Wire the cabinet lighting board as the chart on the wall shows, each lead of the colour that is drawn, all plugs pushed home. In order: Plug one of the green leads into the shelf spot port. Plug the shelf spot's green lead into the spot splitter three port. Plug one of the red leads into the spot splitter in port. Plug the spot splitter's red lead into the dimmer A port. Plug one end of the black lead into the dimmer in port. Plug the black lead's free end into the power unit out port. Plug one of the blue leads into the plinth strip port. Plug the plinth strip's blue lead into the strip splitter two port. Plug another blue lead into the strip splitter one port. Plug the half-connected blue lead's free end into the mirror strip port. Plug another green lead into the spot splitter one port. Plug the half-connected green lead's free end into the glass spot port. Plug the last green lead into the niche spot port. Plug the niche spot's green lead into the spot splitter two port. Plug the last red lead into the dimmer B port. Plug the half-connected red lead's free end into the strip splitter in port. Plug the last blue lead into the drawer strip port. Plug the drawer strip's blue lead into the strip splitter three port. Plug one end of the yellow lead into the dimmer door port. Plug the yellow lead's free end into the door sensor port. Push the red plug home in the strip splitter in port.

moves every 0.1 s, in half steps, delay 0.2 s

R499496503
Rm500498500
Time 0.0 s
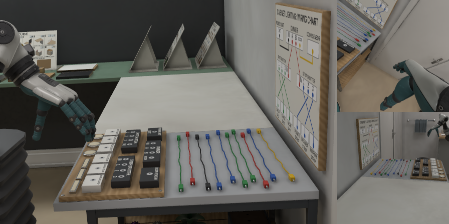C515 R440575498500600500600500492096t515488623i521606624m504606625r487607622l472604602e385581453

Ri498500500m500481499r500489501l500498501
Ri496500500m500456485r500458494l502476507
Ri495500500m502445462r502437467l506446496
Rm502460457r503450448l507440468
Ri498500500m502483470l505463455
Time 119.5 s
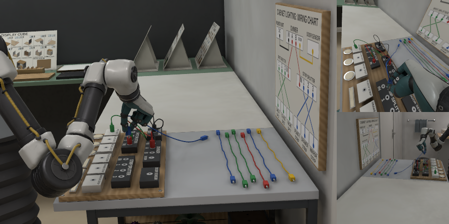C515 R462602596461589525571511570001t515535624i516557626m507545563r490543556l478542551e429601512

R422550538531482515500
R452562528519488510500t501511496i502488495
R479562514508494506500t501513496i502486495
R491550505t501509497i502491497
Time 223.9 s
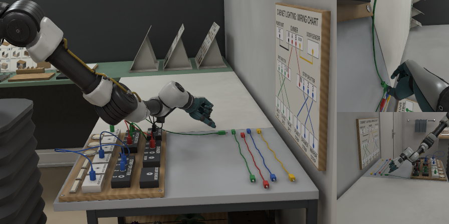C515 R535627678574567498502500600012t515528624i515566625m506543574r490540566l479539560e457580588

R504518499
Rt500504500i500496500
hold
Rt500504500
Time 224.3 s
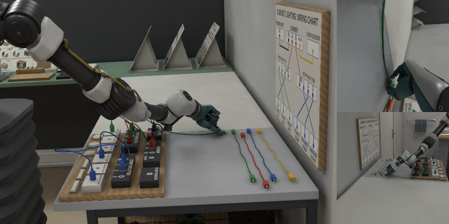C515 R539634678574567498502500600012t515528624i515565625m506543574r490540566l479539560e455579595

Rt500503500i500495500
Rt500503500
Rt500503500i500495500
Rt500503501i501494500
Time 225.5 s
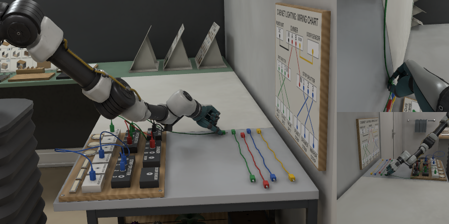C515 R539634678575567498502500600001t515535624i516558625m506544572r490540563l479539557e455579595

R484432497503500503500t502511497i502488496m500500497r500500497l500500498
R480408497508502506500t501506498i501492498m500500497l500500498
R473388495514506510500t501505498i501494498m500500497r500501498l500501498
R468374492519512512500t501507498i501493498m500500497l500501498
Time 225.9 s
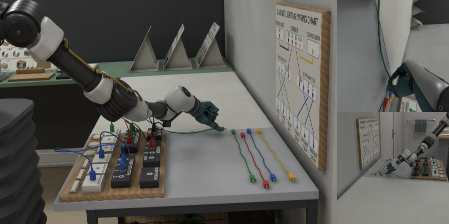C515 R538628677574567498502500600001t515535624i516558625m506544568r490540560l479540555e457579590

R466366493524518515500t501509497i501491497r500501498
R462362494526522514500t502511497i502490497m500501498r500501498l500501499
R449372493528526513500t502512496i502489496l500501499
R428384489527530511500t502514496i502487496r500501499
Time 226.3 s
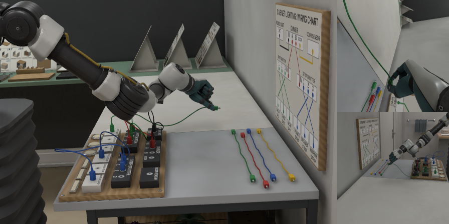C515 R532606676569572502509488599002t515534624i516558626m507544565r490541558l478541552e467574578

R405406483531534510500i502487495m500500499r499501499
R383426476536536513500r499502499
R372448469542534517500i502486495
R368464464548530521500i502487495
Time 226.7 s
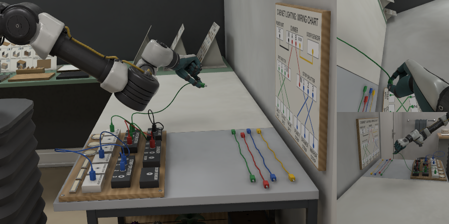C515 R520585675564577504528472592001t515535624i516558626m507545563r490542556l478542551e473567572

R371480461552524526500
R373490458554520534500
R378496456553518541500
R385502456550516546500
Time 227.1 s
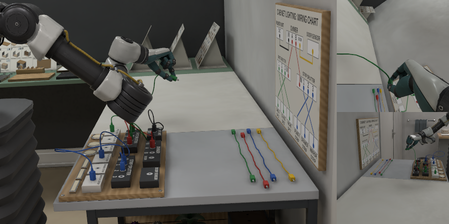C515 R495578669556582516549452573001t515535624i516558625m507545563r490543556l478542551e467575567

R392510460549514548500
R398518464548514551500
R399528466543514555500
R403540466533512558500
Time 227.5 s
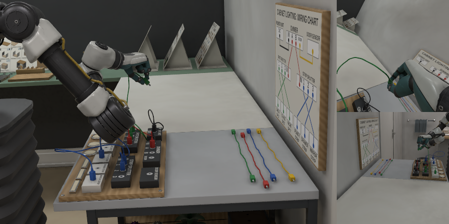C515 R473579661535585540570448549001t515535624i516558625m507545563r490543556l478542551e454587560

R411562466522512562500
R423584468515510565500t501513496i502488496
R440604475512514557500t501508498i501493498
R455612482510516547500t501506498i501495498
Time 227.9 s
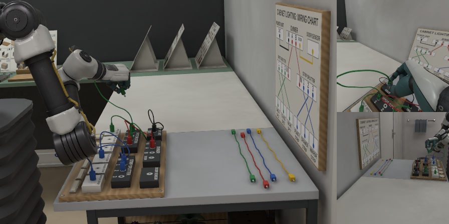C515 R454586655508581558589468532001t515535624i516558625m507545563r490543556l478542551e430598551

R469606490509516531500m500500501r500499501
R479590495507512519500i501494498m500500502l501499501
R487570498
R494552500r500500501
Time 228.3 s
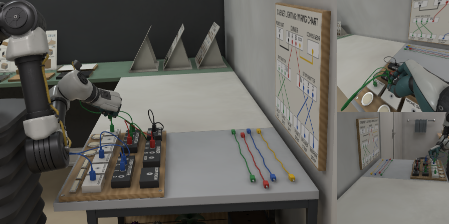C515 R444606651489576564598497521002t515535624i516558625m507545563r490543556l478542551e416599540

R498530501
hold
R498500501
hold
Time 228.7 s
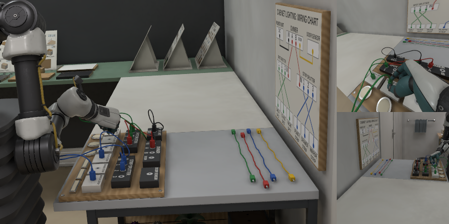C515 R442617651488574566598500518002t515535624i516559625m507545565r490542557l479541552e412598537

hold
hold
hold
R499498504
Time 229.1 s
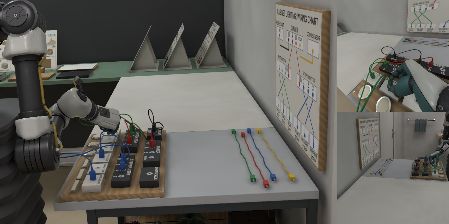C515 R442618651488574566598500518002t515535624i516559625m507545565r490542558l479541552e412598537

R500500506
hold
hold
hold
R494500500501500497500
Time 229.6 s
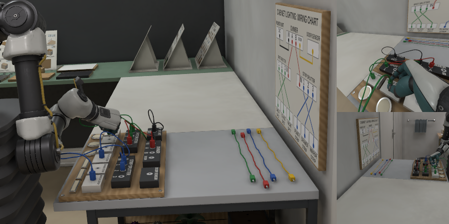C515 R443618652488574566598500518002t515535624i516559625m507545565r490542558l479541552e413598537

R494504500500500494500
R494506500
R496504501
R498504501
R498506501
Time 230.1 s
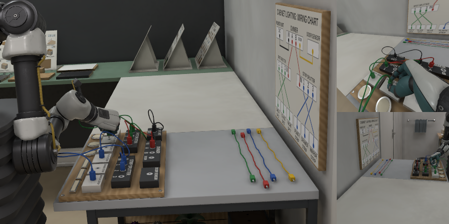C515 R442619651490575566598497518002t515535624i516559625m507545565r490542558l479541552e411598537

R498506501
R498504501
R498504501
R496506501i501493498
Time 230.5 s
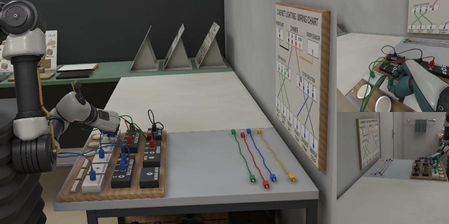C515 R442620651490574566598497518002t515535624i516559625m507545565r490542558l479541552e410598537

Rt501508498i501491498
Rt501509497i501490497m500500499r500501499l500501499
Rt501511497i502488496
R499500503t501509497i502490496m500500498
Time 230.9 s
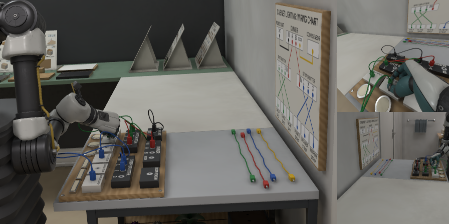C515 R442621651490574566598497518002t516535624i516559626m507545565r490542558l479541552e410598536

Rt500507498i501492497r500500499
Rt500506498i501494498m499500500
Rt500508498i501492498
Rt500509497i501491497
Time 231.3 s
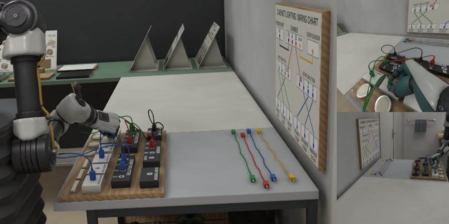C515 R442621651490574566598497518001t516535624i516558625m507545563r490543557l478542551e410598537

Rt500511497i501489497m501500500
Rt500512496i502488496
Rt501513495i502486495
Rt501512496m500500499
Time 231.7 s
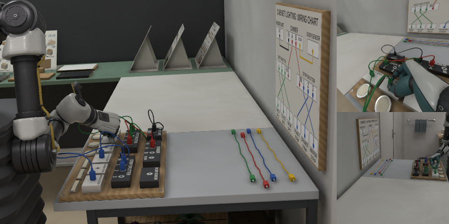C515 R442621651490574566598497518001t516536624i516558625m506545563r490543556l478542551e410598537

hold
hold
hold
hold
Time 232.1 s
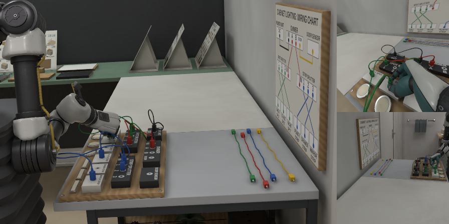C515 R442621651490574566598497518000t515536623i516558625m507545563r490543556l478542551e410598537

hold
hold
hold
hold
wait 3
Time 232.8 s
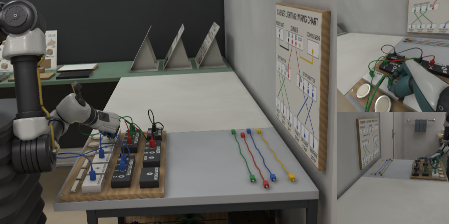C515 R442621651490574566598497518000t515536623i516557625m507545562r490543556l478542551e410598537

hold
hold
hold
hold
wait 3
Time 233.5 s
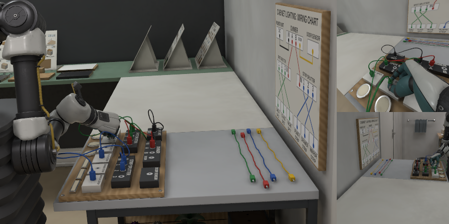C515 R442621651490574566598497518000t515536623i516557625m507545562r490543556l478542551e410598537

Rt503513496i502488496
hold
Rt503518493i503483493m500500501
R496504501t503524490i504477490
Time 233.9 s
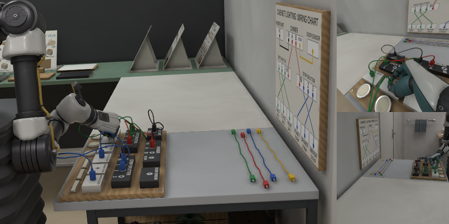C515 R442621651490574566598497518001t515535624i516557625m507545562r490543556l478542551e410598537

R496506501
R496510499t503524490i504476489
R496512501m500500499
R496514501
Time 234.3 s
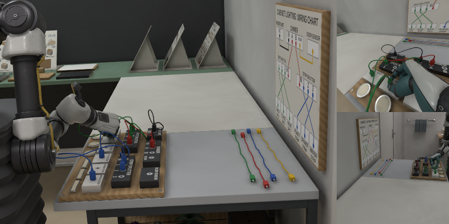C515 R442622651490574566598497518000t515536624i518558626m507545563r490543556l478542551e410598536

R496516501
R498518501
R498520501
R496518501
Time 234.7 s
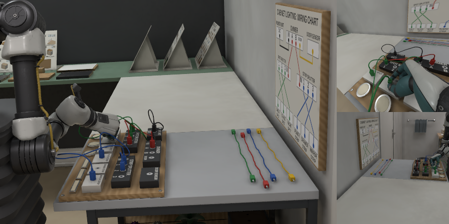C515 R442622651490574567598496518000t515536623i517558626m507545562r490543556l478542551e410598536

hold
R494516502
hold
R496516499
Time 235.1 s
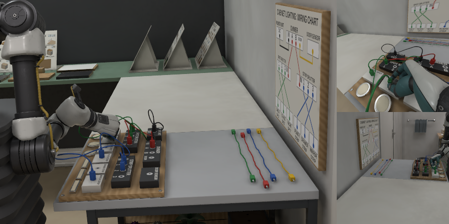C515 R442623651490574567598496518000t516537623i517558626m507545562r490543556l478542551e410598536

R497514499
hold
hold
R496514501
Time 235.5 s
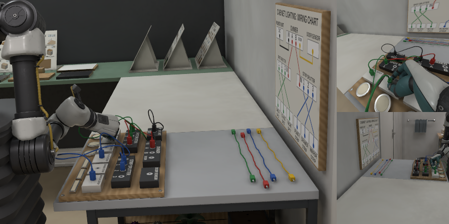C515 R442623651490574567598496519000t517537623i517559626m507545562r490543556l478542551e410598536

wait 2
R498512501
R498510501
R500512500
hold
R500514500
R501516502
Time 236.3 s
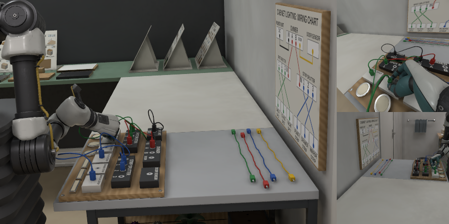C515 R442623651490574567598496519000t517537623i517558626m507545562r490543556l478542551e410598536

R499516503
hold
hold
R496508501
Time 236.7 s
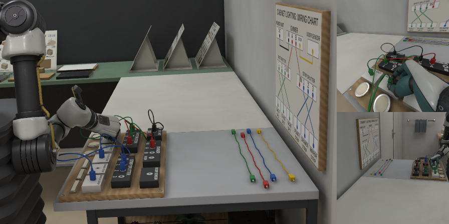C515 R442624651490574567598497519000t517537623i516558626m507545562r490543556l478542551e411598536

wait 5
R499504503t500511496i502486495
R499500503t500499500i500499500
R499498503t500498500i500502500
Rt500496500i500504500
Rt499494500i499506499m500500502r500499502l500499501
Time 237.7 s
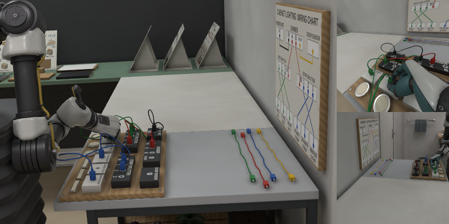C515 R442624651490574566598497518001t517536623i516559626m507545562r490543556l478542551e411598536

R497496503t499493500i499506499m500497504r500499504l500500503
Rt499496501i499503500m500499508l500499504
R497492499m499499507r500499506
R501470485t499500501m499500505r500499505l501498504
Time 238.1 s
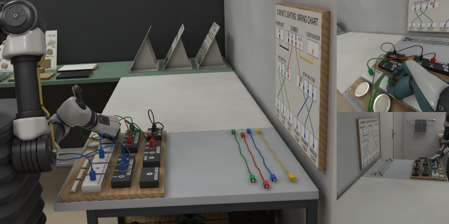C515 R442624651490575566598497518010t516530623i516565625m507544564r490542558l478541553e411598536

R503442473501500497500i500499500m500501503r500499505
R507406472505502490500m500500502r500500502l501499503
R512384479507504478500m500500502r500500501
R523374494512506462500m500500502r500500501
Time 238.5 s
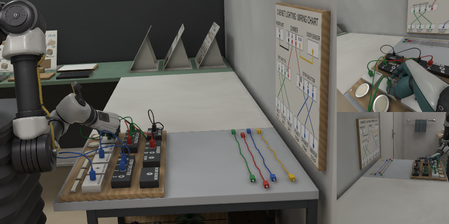C515 R442619649490574566598497518012t515528625i515566626m506543572r490541565l479539557e411597534

R538378506514508448500l500500501
R559396511506514440500
R579418512493518439500
R593444511477524440500
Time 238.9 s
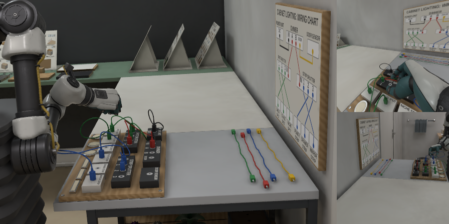C515 R448597646508570571596475514011t515528625i515566626m506543574r490540566l479539559e412597534

R599462505466526446500
R602474487456528458500
R603476468447528470500
R602482458441528478500
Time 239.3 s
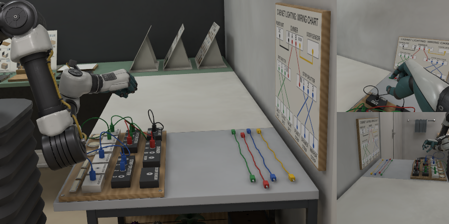C515 R463585647539568563583445508011t515528625i515566626m506543574r490540566l479539560e431596542

R600488458439528479500
R604498469439528477500
R608504481440524475500
R599510499445510471500
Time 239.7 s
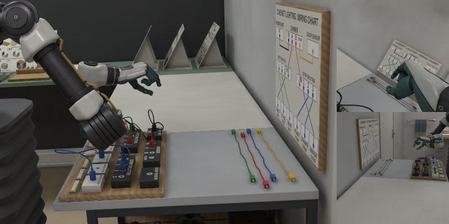C515 R486582639562574526572433517011t515528625i515566626m506543574r490540566l479539560e456584548

R580512510451492471500
R548510510467488480500
hold
hold
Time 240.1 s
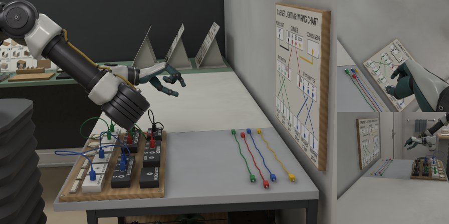C515 R505583637576565495562430536011t515528625i515566626m506543574r490540566l479539560e468573551

hold
hold
R547504490476508494500
R595508475455518488500
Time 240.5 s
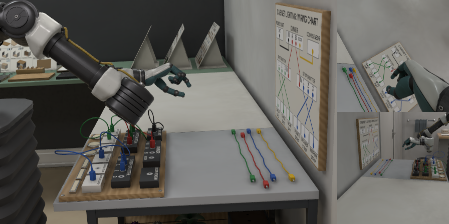C515 R508583637579561494558430543011t515528625i515566626m506543574r490540566l479539560e470570550

R624508456447530489500
R617504441454538497500
R599498431463546505500
R576494426474550509500
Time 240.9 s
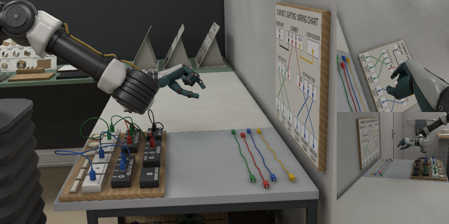C515 R522585632580553473559438551011t515528625i515566626m506543574r490540566l479539560e475563553

R540492428489556512500
R517492428498558513500
R527498420492558520500
R554508408482552528500
